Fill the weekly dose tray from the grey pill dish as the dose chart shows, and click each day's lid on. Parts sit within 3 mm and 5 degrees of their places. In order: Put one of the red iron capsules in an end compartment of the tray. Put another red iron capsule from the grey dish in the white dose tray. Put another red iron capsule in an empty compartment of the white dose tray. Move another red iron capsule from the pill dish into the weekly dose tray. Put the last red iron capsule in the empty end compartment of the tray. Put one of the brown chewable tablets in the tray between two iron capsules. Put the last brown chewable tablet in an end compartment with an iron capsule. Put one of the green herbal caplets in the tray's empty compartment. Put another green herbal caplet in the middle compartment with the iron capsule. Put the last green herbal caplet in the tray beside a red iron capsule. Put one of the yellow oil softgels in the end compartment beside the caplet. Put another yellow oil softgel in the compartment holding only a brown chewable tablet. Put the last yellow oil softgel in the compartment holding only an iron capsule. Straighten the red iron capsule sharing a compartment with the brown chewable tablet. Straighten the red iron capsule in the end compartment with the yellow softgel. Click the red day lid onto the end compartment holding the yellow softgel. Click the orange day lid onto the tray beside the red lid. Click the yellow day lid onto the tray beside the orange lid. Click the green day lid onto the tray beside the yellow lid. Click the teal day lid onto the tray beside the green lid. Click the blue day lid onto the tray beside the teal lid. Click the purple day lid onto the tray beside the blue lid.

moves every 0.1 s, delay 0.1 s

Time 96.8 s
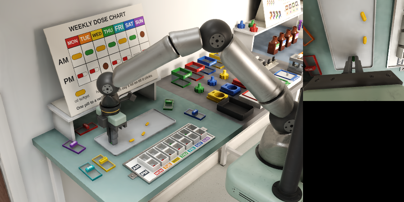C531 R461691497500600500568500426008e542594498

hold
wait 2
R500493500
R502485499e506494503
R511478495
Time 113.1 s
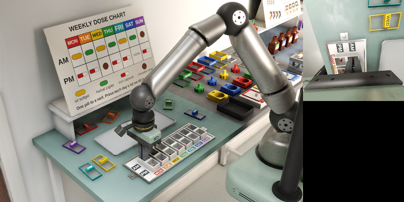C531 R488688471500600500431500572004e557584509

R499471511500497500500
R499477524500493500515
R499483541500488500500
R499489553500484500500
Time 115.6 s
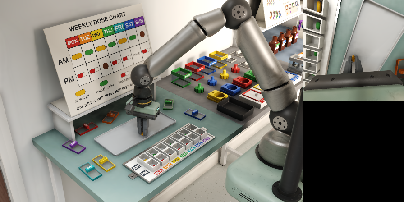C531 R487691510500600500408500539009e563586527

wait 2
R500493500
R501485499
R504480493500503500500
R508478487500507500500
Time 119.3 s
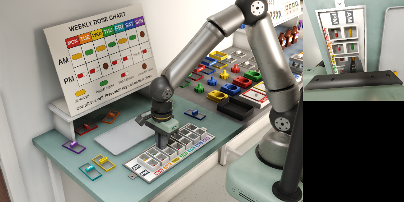C531 R503690485500600500430500572010e570577512

hold
hold
R500500500
hold
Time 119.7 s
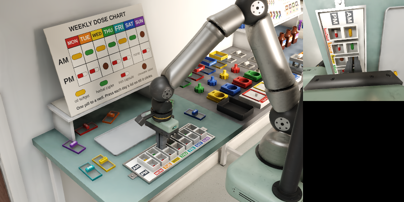C531 R503690485500600500430500572004e570577512

hold
hold
R500487500
R499474502
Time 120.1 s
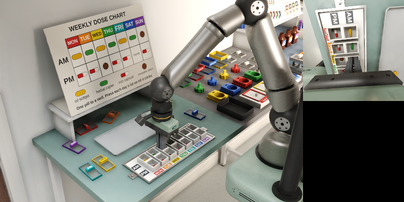C531 R503688485500600500430500572004e572577511

R496471513500497500500
R492476527500493500516
R487483543500488500500
R483490554500483500500
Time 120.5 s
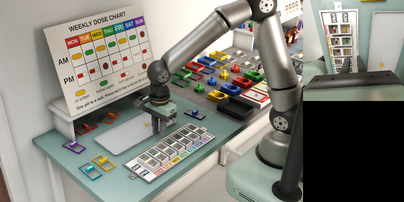C531 R499677496500600500423499564020e577575513

R481497560500482499500
R483502558500483500500
R486510548500486500500
R490516536500490500500
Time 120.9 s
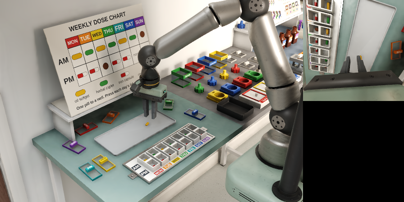C531 R492678520500600499410501543020e574580526

R494517519501495500500
R498514506
hold
R500502500
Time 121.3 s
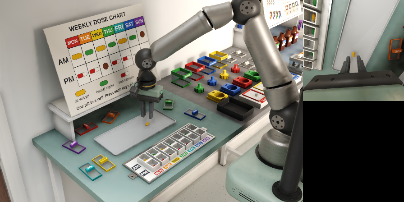C531 R491684525500600500408500539020e571583530

hold
hold
R500510499
R500519499
R499518499e494507509
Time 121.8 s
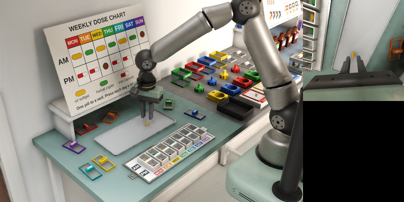C531 R491687525501600500408500539020e569585531

R500511499e496505507
R500506500e498502503
R499503500e499501500
hold
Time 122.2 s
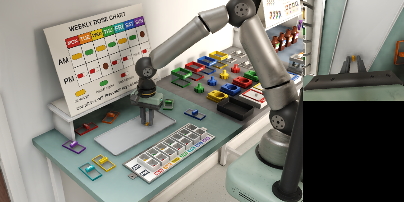C531 R491691525500600500408500539020e568586533

R500500500
R500500500500500500488
R500500500
hold
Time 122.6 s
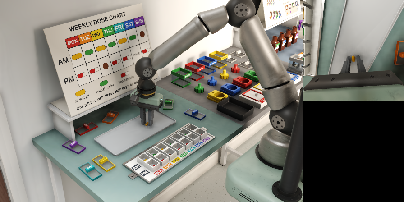C531 R490691525500600500408500539008e568586532

hold
R500500500500500500497
R500500500500500500506
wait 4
R500493500
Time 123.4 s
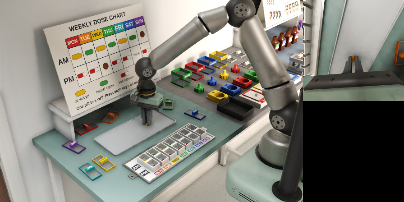C531 R490691525500600500408500539008e568586532

R502485499
R508478492500503500500
R516476485500507500500
R527478474500513500500
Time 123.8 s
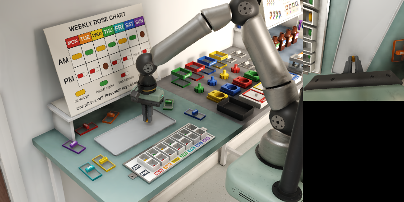C531 R492686524500600500409500540008e571583530

R536484464499516500500
R541491460499518500500
R540498461500518499500
R533507467500514499500
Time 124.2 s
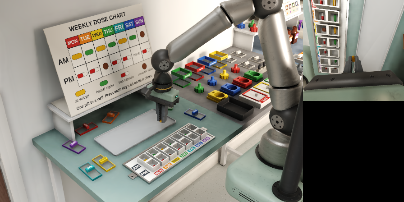C531 R509678508499600500422499563008e587571510

R524513476499509500500
R513515488499505500500
R504513496
R500508499
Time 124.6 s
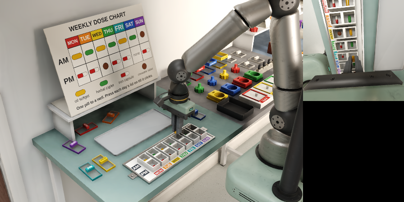C531 R517683499500600500430500572008e590570505

hold
hold
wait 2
R500502501
R499503501
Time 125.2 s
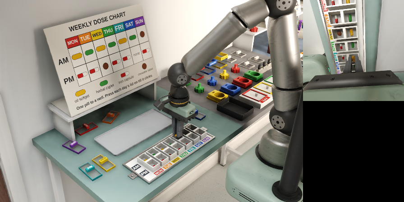C531 R517685499500600500430500572008e588571506

R499506500
R500509500
R500510500
R500509501
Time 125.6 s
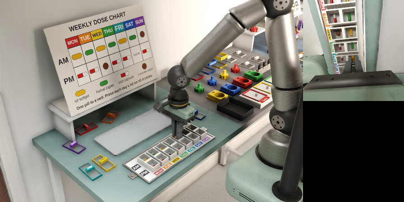C531 R517688499500600500430500572008e586572509

R499505501
R500502500
hold
hold
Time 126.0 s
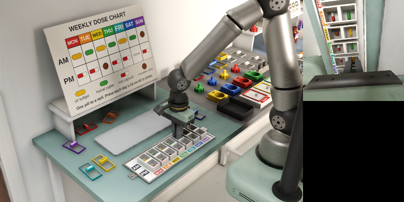C531 R517690499500600500430500572008e585572510

R500500500500500500510
R500500500500500500504
hold
hold
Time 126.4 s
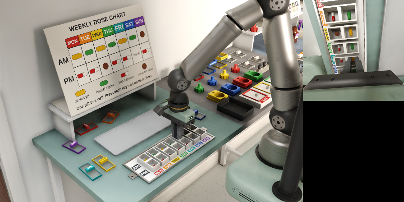C531 R517690499500600500430500572011e585572510

hold
hold
hold
hold
hold
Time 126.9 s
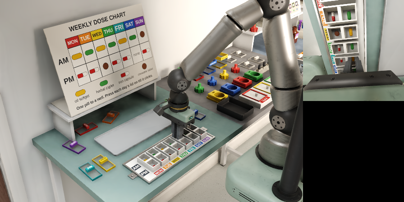C531 R517690499500600500430500572010e585572510

R499500500500500500497
hold
R500500500
hold
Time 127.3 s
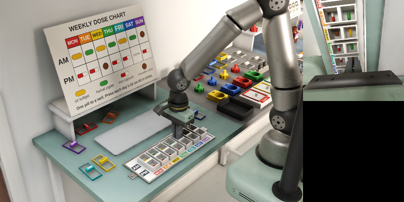C531 R517690499500600500430500572004e585572510

hold
R500487500
R502474501
R511474503
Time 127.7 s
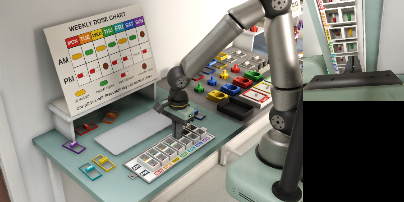C531 R517684499500600500430500572004e589570506

R522483507500501500495
R535491511500502500500
R542498512500503500500
R537506511
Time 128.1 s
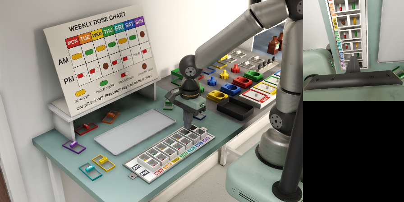C531 R531680503499600500433500574000e603568487

R527512509500501499500
R515512505
R506509501
R501506500
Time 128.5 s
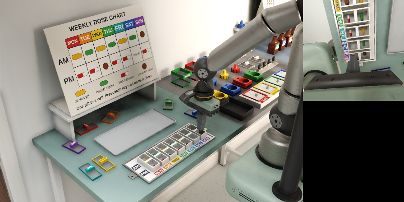C531 R539684505500600500433500574000e605568483

R500502500
hold
hold
R500501500
R500503500
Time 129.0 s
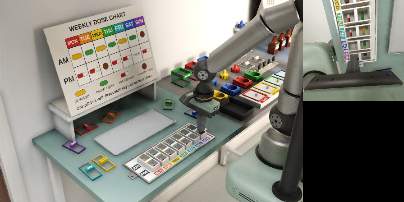C531 R539685505500600500433500574000e604568484

R500508500
R499512500
R500511500
R500507500
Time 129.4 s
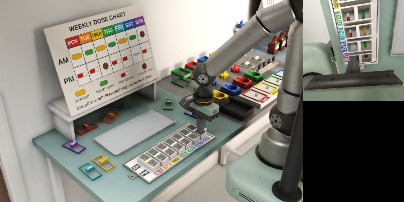C531 R538689505500600500433500574000e602568488

R500503500
hold
hold
R500500501500499500500
R499500502500497500500
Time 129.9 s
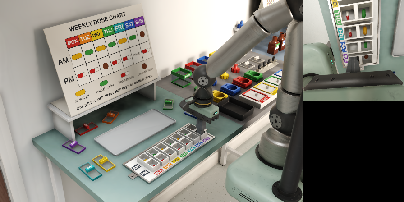C531 R539690505500600500433500574000e601568490

R498500502500496500500
R498500501500496500500
R499500501500497500500
R499500501500497500500
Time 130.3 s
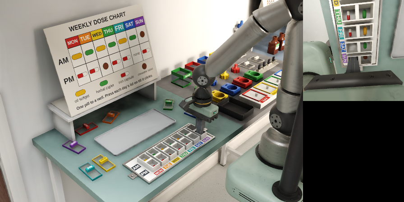C531 R538690506500600500429500570000e601568491

hold
hold
R500499500
R500498501
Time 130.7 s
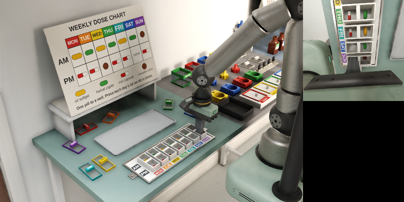C531 R538690506500600500428500569000e600568491

R500498500
R500499500
hold
hold
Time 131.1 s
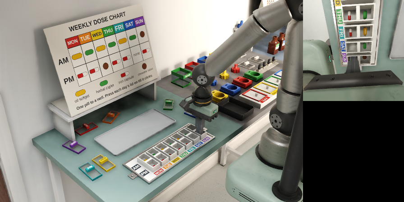C531 R538689506500600500428500569000e601568491

R500488500
R498477498
R491480489500501500500
R482489481500502500500
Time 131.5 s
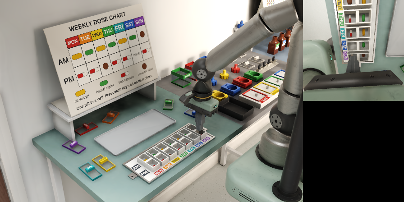C531 R536682504500600500428500570000e604568485

R477498476500503500500
R478504476
R485505485500501500500
R495502494
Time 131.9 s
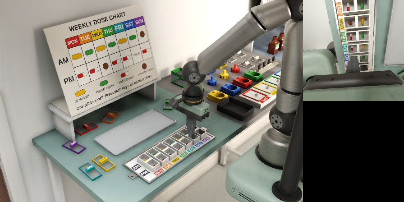C531 R528683496500600500430500571000e600568491

hold
hold
hold
hold
R510497509500501500500
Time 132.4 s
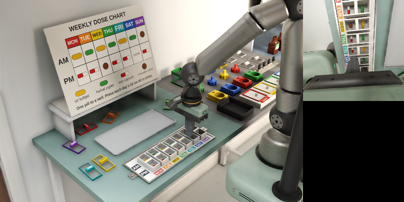C531 R527683495500600500430500572000e598568493

R520495518500502500500
R526498523500502500500e518501469
R525504523500502500500e512501477
R516508514e503500492
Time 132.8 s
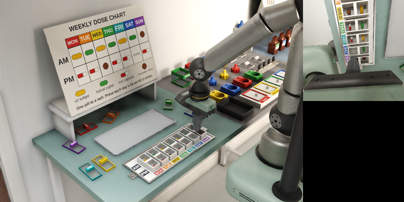C531 R536682503500600500432500573000e604568484

R505508505
R500505501
hold
hold
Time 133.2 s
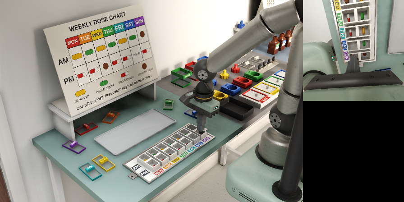C531 R539685505500600500433500574000e604568483

hold
R500502500
R500505500
R500509500
R500512500
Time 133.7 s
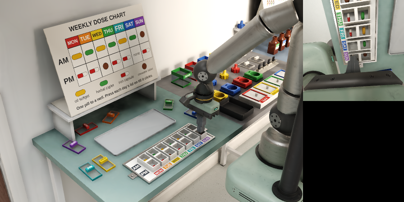C531 R539686505500600500433500574000e604568484

R500510500
R500507500
hold
hold
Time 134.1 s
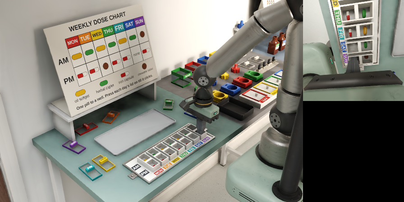C531 R539690505500600500433500574000e601568489

hold
R500501500500499500500
R500501501500498500500
R499500502500497500500
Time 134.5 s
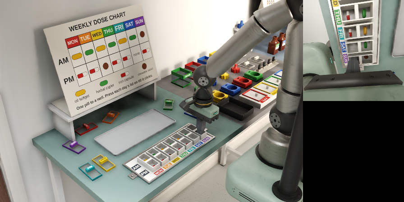C531 R538690506500600500432500573000e601568490

R499500502500497500500
R499500501500497500500
R499500501
R499500501500499500500
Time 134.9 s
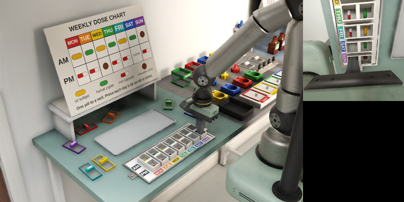C531 R538690506500600500429500570000e601568491

hold
R500499500
R500498500
R500498500
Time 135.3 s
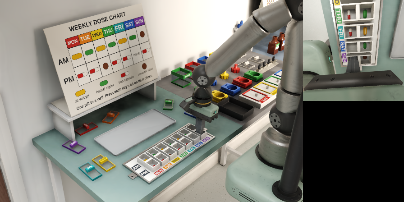C531 R538690506500600500428500570000e601568490

hold
hold
R500488500
R498477498
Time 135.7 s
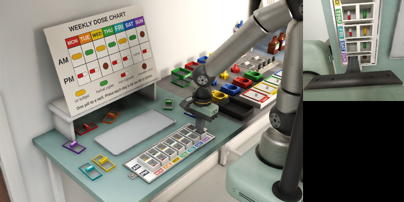C531 R538687507500600500428500570000e602568487

R491479489
R482489481499501500500
R477499476499502500500
R477505476500503500500
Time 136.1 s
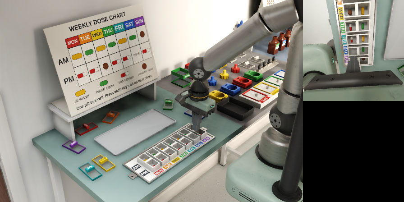C531 R531682499500600500429500571000e602568487

R485504485
R495501494
hold
hold
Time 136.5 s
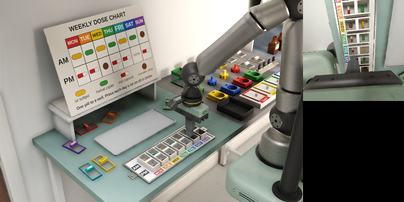C531 R527683495500600500431500572000e598568493

hold
hold
R491500493500500499510
R480499485501499498513
R469498477503499497500
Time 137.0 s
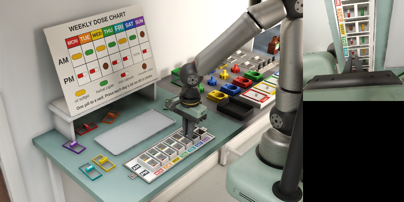C531 R525683493501600500431500572013e597568496

R462497470504499497506
R458498467504499496500
R459498467504499496507
R459497466504499496500
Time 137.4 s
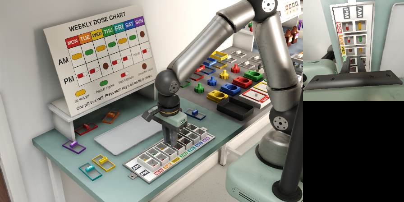C531 R508681480507600506429500571026e577574510

R459496467504499496500
R464497472504499497500e456526492
R472498478
R485499488501500500500
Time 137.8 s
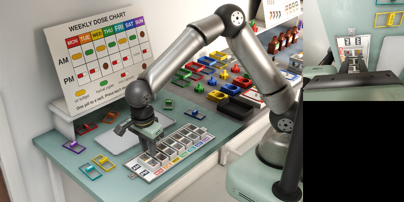C531 R490680466512599512428500570026e551588508

R495500496
R500500500500500500500
R500500500
R501500500499500500487
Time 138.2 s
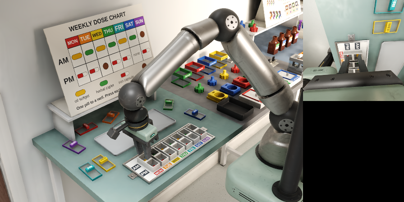C531 R489680465512598513429500570026e550589507

R507501499497501503500
R513502497494501506487
R515505497492502508500
R514509497492502508500
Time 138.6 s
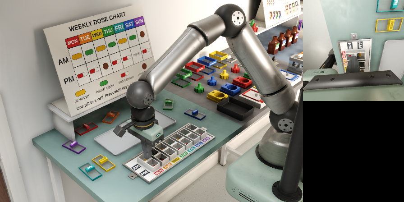C531 R493681464505600505430500571000e557584509

R509510498495501505500
R503509499
R499505500499500500500
hold
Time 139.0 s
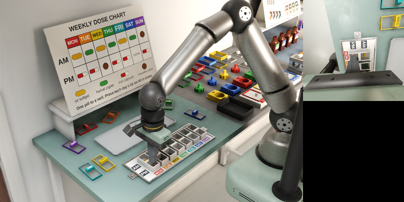C531 R495685464500600500430500572000e560583510

R500500500
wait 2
R501502500
R501504499
R500508499
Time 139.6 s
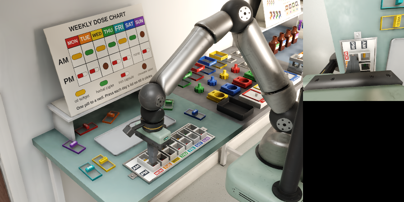C531 R496685464500600500430500572000e559583511

R500512500
R500511500
R500507500
hold
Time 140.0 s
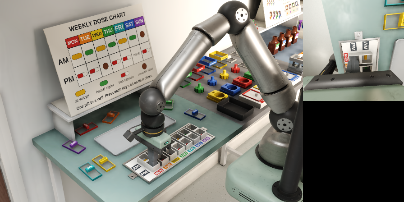C531 R496690463500600500430500572000e557584511

hold
hold
R499501501
hold
